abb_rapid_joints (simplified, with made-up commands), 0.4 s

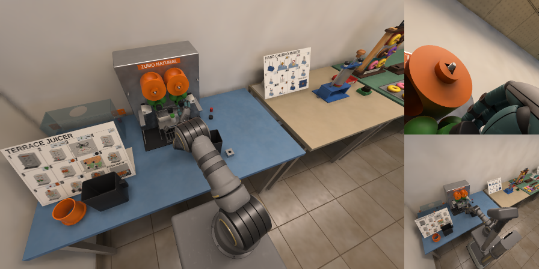R joints -11 66 -3 87 36 -91 37, 669 1 242, 100 0 0, 0 -71 70, 24, tips 12 20 104, 18 56 105, 3 57 105. Torso joints 578. Base. Camera 12 132 785, 60 -23 -77, -36 -93 0
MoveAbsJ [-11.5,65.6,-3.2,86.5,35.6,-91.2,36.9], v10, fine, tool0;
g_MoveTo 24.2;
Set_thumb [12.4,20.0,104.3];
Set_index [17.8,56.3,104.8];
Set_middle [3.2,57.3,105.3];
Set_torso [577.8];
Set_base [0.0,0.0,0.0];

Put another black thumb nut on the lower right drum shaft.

MoveAbsJ [-11.3,66.6,-3.2,84.4,35.5,-90.2,36.3], v30, fine, tool0;
g_MoveTo 9.4;
Set_thumb [12.6,28.8,102.4];
Set_index [17.6,51.5,103.6];
Set_middle [3.5,54.3,104.3];
